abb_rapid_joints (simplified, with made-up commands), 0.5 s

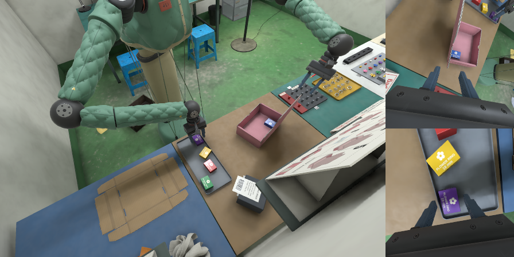R joints 50 63 -85 121 47 -72 84, 579 -319 37, 17 -6 -98, -32 -95 0, 64. L joints 72 38 -79 79 104 -74 -56, 893 150 236, -11 -49 -86, -99 5 10, 46. Torso joints 837. Base. Camera 990 -685 905, -45 37 -81, 73 68 -9
T_ROB_R: MoveAbsJ [50.0,63.0,-85.4,120.9,46.6,-72.1,84.1], v10, fine, tool0;
T_ROB_R: g_MoveTo 64.4;
T_ROB_L: MoveAbsJ [71.9,37.9,-78.5,78.9,103.6,-73.9,-56.0], v10, fine, tool0;
T_ROB_L: g_MoveTo 46.0;
Set_torso [837.1];
Set_base [0.0,0.0,0.0];

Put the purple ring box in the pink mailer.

T_ROB_R: MoveAbsJ [49.5,62.7,-85.5,120.3,46.2,-71.4,83.7], v20, fine, tool0;
T_ROB_R: g_MoveTo 36.4;
